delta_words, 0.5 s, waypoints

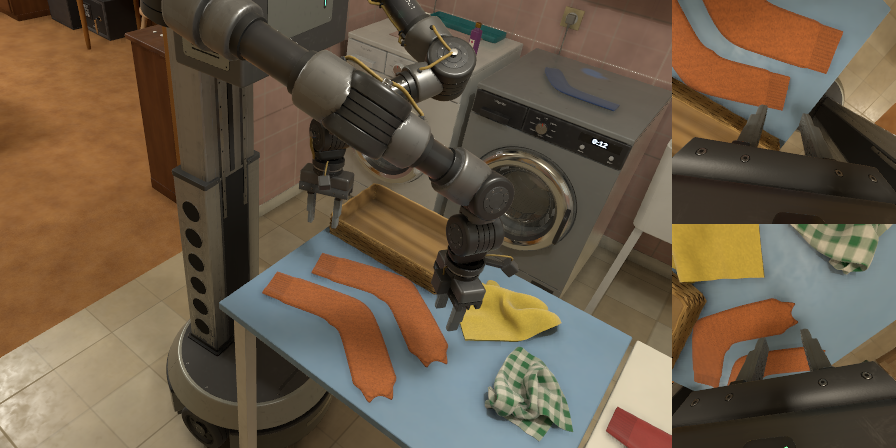R 279 771 717, -1 100 3, 25 3 -97, 46. L 37 772 984, -1 99 -14, -95 4 31, 46. Base. Camera 903, 5 62 78, 100 -9 0

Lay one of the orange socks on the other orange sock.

R down 91 near 2 tipaway 0 L down 91 near 2 B500500500
